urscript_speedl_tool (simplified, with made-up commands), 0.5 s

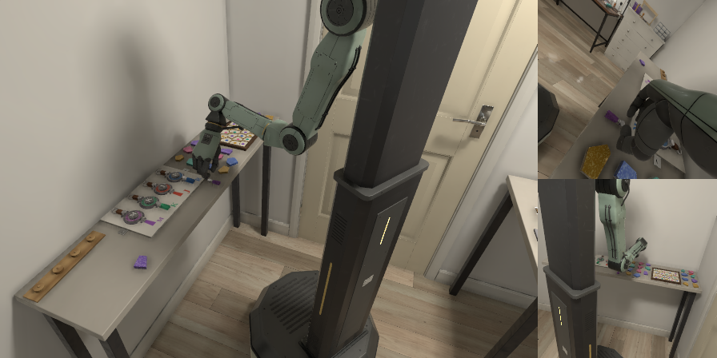R -200 759 1021, -5 100 -3, -35 -5 -94, 10, tips 22 36 129, 24 77 130, 8 53 89, -13 48 80. Base. Camera 787, 2 60 80, 100 -3 0

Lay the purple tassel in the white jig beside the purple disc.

speedl(in_tool([0.017, 0.015, 0.050, 0.00, 0.00, 0.04]), a=5)
rq_move(235)
set_thumb([0.000, 0.000, 0.000])
set_index([0.000, 0.000, 0.000])
set_middle([0.000, 0.000, 0.000])
set_ring([0.000, 0.000, 0.000])
set_base([0.000, 0.000, 0.000])
